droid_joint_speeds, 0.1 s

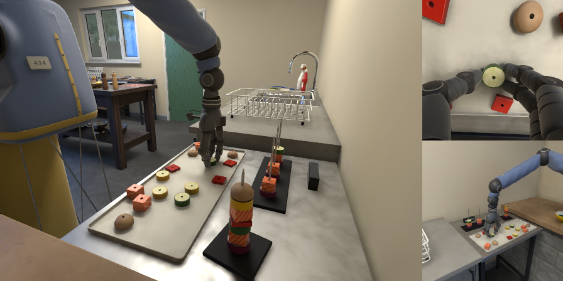R joints 109 16 -120 101 -62 13 91, 742 6 28, -1 0 -100, 13 99 0, 31, tips 0 -27 176, 15 26 178, -15 26 178. Torso joints 658. Camera 917 -664 340, -24 91 -34, 97 25 1

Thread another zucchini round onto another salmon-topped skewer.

[0.14, 0.03, 0.06, 0.01, -0.08, 0.14, -0.02, 0.90, 0.000, 0.000, 0.000, 0.000, 0.000, 0.000, 0.000, 0.000, 0.000, 0.006]
